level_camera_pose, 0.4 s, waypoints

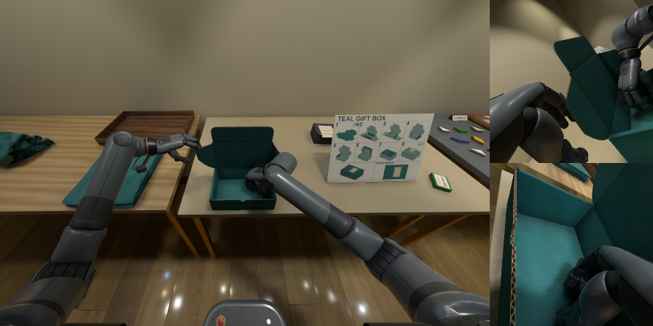R 43 580 419, 5 100 -3, -77 6 63, 28, tips 17 23 123, 25 67 124, 6 69 124, -15 70 121. L -204 436 480, 48 84 27, -74 54 -40, 40, tips 17 -19 123, 26 -75 125, 6 -75 124, -15 -76 121. Base. Head 0 45. Camera 1380, 0 71 71, 100 0 0
R511645355505600497423506563028t500500500i500500500m500500500r500500500 L449609370548584527426554460040t500500500i500500500m500500500r500500500 B500500500 E500500

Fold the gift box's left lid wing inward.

R511648354507600496423508563034i501508502m500502501 L454610360553582521424557470040
